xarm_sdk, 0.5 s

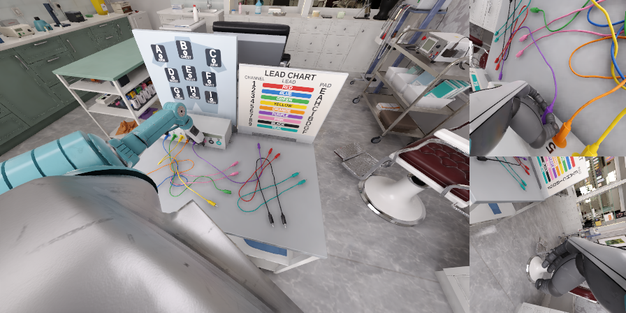R 428 -339 179, 24 -34 -91, 82 57 0, 24, tips 15 27 124, 21 66 125, 4 66 125. L 391 596 33, 14 51 -85, -39 82 42, 0, tips 20 -37 105, 18 -59 107, 7 -45 63. Base. Head 43 50. Camera 109 52 602, 47 44 -76, 68 -73 0
right.set_servo_cartesian([428.3, -339.5, 178.7, 179.8, 24.9, 124.7])
right.set_gripper_position(213)
right.move_thumb(15.2, 27.2, 124.0)
right.move_index(21.0, 66.2, 125.2)
right.move_middle(4.2, 66.3, 125.0)
left.set_servo_cartesian([391.5, 596.0, 32.9, 153.6, 18.0, -163.4])
left.set_gripper_position(2)
left.move_thumb(20.4, -36.6, 104.6)
left.move_index(18.3, -58.8, 107.4)
left.move_middle(6.7, -44.8, 62.7)
base.move(0.0, 0.0, 0.0)
head.move(43.1, 49.9)

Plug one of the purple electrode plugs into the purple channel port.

right.set_servo_cartesian([429.5, -338.8, 178.6, 179.9, 24.9, 124.8])
right.move_thumb(15.2, 26.8, 124.1)
right.move_index(21.0, 66.5, 125.2)
right.move_middle(4.2, 66.9, 125.1)
left.set_servo_cartesian([389.4, 594.5, 33.5, 153.4, 18.8, -163.1])
left.set_gripper_position(41)
left.move_thumb(20.2, -33.7, 104.9)
left.move_index(18.2, -61.0, 107.7)
left.move_middle(6.7, -45.3, 62.1)
base.move(0.4, 0.3, 0.0)
